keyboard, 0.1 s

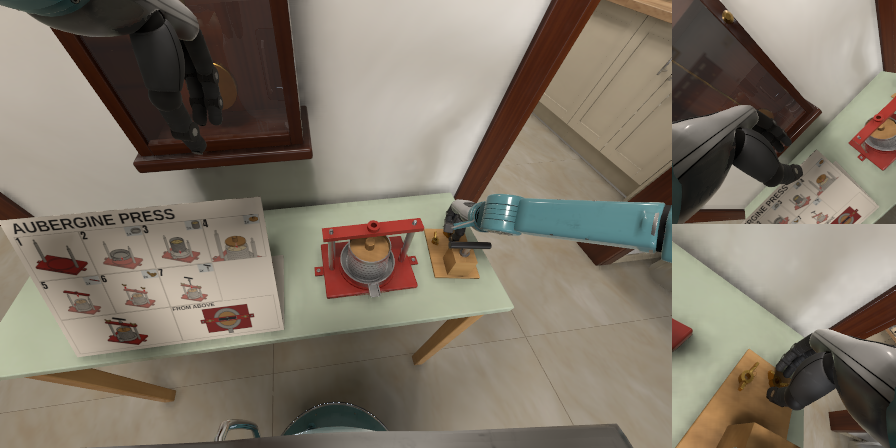R 307 573 423, 0 100 0, 12 0 99, 27, tips 15 26 124, 21 68 126, 4 68 126. L -136 151 245, 0 100 0, 3 0 -100, 32, tips 15 -23 125, 21 -70 126, 4 -70 125. Base. Head -2 52. Camera 603, 0 79 62, 100 0 0

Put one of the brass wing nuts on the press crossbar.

R> f1 x1 L> x1
